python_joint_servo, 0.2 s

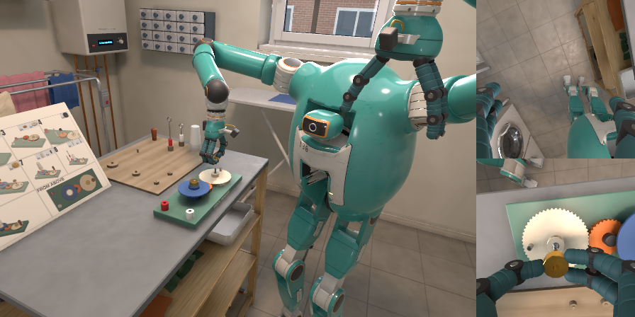R joints 88 84 -85 132 90 -73 45, 336 -257 92, 1 0 -100, 93 38 1, 20, tips 0 -20 129, 12 17 131, -12 17 131. L joints 115 79 -66 96 118 -115 141, 395 279 405, 0 0 -100, 0 -100 0, 126, tips 0 75 145, 12 -74 147, -12 -74 147. Torso joints 481. Base. Camera 899 482 540, -61 -67 -42, -76 65 5
right.servo_j([1.533, 1.461, -1.480, 2.309, 1.572, -1.283, 0.789])
right.gripper.move(0.020)
right.move_thumb(0.000, -0.020, 0.129)
right.move_index(0.012, 0.017, 0.131)
right.move_middle(-0.012, 0.017, 0.131)
left.servo_j([2.016, 1.373, -1.155, 1.667, 2.066, -2.004, 2.453])
left.gripper.move(0.126)
left.move_thumb(0.000, 0.075, 0.145)
left.move_index(0.012, -0.074, 0.147)
left.move_middle(-0.012, -0.074, 0.147)
torso.move(0.481)
base.move(0.000, 0.000, 0.000)

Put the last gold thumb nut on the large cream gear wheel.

right.servo_j([1.562, 1.467, -1.502, 2.308, 1.582, -1.278, 0.312])
right.gripper.move(0.005)
right.move_thumb(0.000, -0.016, 0.128)
right.move_index(0.012, 0.012, 0.128)
right.move_middle(-0.012, 0.013, 0.130)
left.servo_j([2.025, 1.376, -1.150, 1.669, 2.068, -2.009, 2.457])
torso.move(0.480)
